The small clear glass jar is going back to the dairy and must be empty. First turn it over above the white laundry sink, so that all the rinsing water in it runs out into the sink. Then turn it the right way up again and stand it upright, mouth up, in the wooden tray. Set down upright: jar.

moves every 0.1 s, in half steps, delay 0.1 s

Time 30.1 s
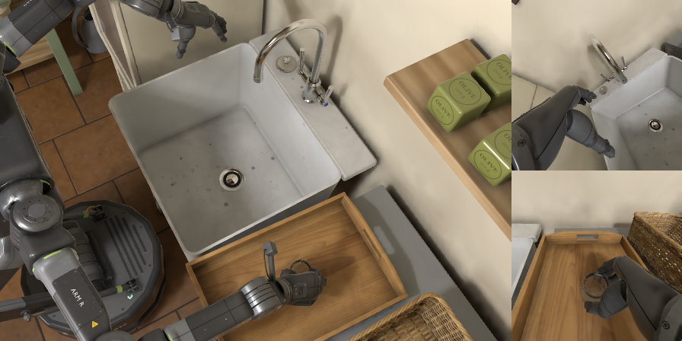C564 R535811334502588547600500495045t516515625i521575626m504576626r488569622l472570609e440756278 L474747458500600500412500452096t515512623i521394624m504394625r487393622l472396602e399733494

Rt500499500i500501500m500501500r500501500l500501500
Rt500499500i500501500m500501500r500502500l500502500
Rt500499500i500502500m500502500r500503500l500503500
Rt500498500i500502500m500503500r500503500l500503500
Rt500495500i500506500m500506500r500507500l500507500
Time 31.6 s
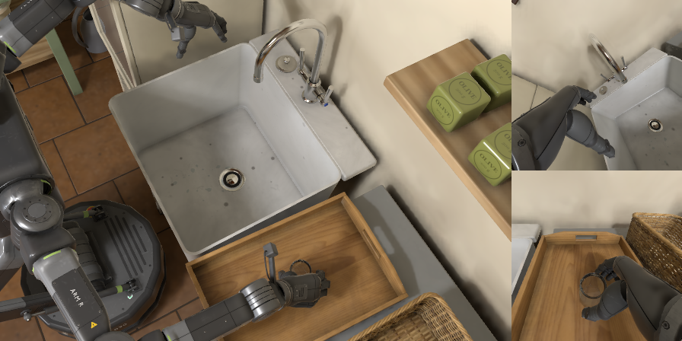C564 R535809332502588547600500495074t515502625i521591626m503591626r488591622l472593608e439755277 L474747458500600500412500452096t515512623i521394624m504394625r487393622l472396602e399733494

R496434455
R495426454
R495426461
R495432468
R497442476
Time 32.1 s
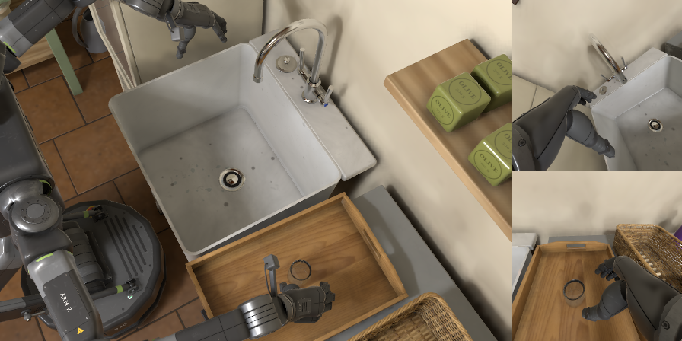C564 R535793321502588547600500495074t515502625i521591626m503591626r488591622l472593608e435753274 L474747457500600500412500452096t515512623i521394624m504394625r487393622l472396602e399733494

R498450480
R496460486
R497468490
R498478497
hold
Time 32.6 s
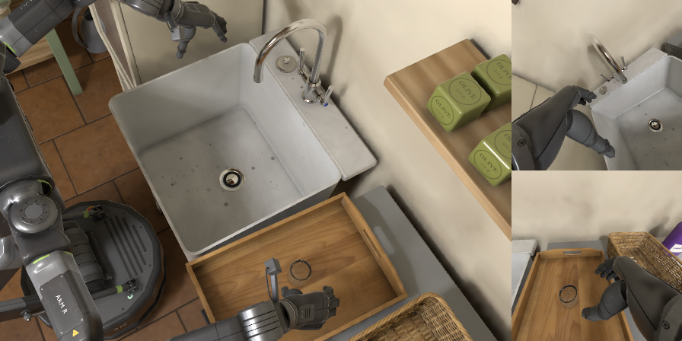C564 R535781316502588547600500495074t515502625i521591626m503591626r488591622l472593608e434752274 L474747458500600500412500452096t515512623i521394624m504394625r487393622l472396602e399733494

hold
hold
hold
hold
hold
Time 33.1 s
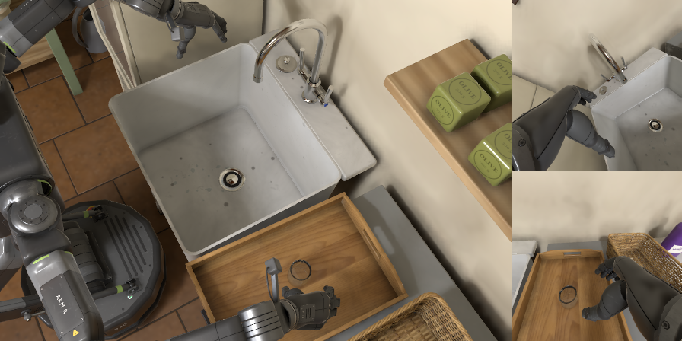C564 R535780316502588547600500495074t515502625i521591626m503591626r488591622l472593608e434752274 L474747458500600500412500452096t515512623i521394624m504394625r487393622l472396602e399733494

hold
hold
hold
hold
hold
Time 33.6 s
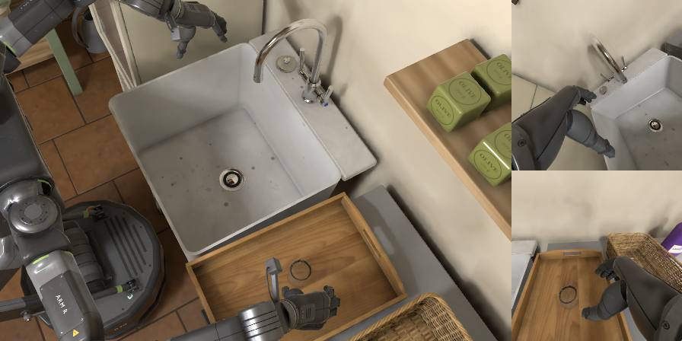C564 R535781316502588547600500495074t515502625i521591626m503591626r488591622l472593608e434752274 L474747458500600500412500452096t515512623i521394624m504394625r487393622l472396602e399733494

hold
hold
hold
hold
hold
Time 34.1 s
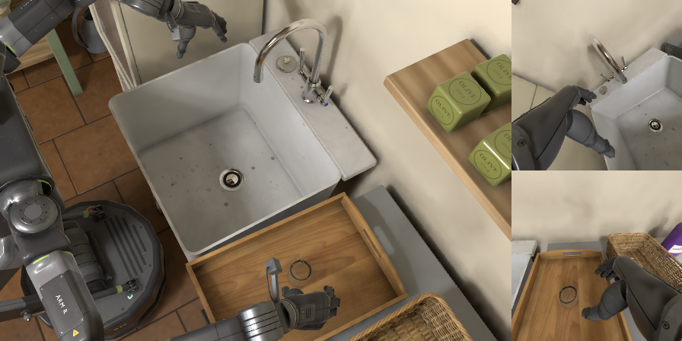C564 R535781316502588547600500495074t515502625i521591626m503591626r488591622l472593608e434752274 L474747458500600500412500452096t515512623i521394624m504394625r487393622l472396602e399733494

done
